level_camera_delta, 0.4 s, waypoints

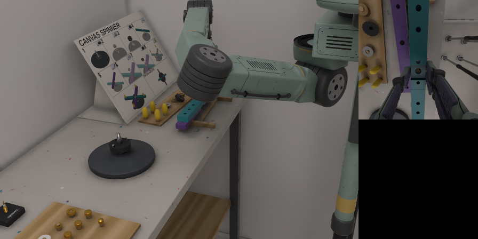R 45 502 1165, 1 100 0, 91 0 -41, 32. Camera 595, -2 45 89, 100 5 0

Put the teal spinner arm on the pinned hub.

R379478388499513501490
